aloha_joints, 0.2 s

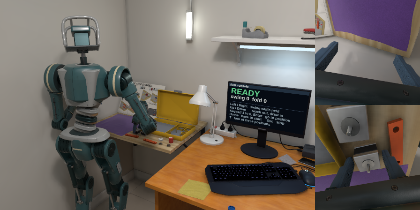R joints 4 27 -23 110 38 -91 -45, 365 -174 29, 7 25 -97, -97 25 -1, 56. L joints -2 4 -4 129 7 -92 69, 428 196 146, 56 -11 -82, -71 45 -54, 110. Torso joints 469. Base. Camera -1352 -874 813, 91 28 -31, 29 -96 -2
[-0.029, 0.067, -0.069, 2.246, 0.127, -1.609, 1.204, 1.00, 0.068, 0.476, -0.399, 1.926, 0.657, -1.585, -0.779, 0.51, 0.469, 0.000, 0.000, 0.000]

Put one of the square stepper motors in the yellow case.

[-0.029, 0.067, -0.069, 2.246, 0.127, -1.609, 1.204, 1.00, 0.068, 0.476, -0.399, 1.927, 0.657, -1.585, -0.779, 0.29, 0.469, 0.000, 0.000, 0.000]
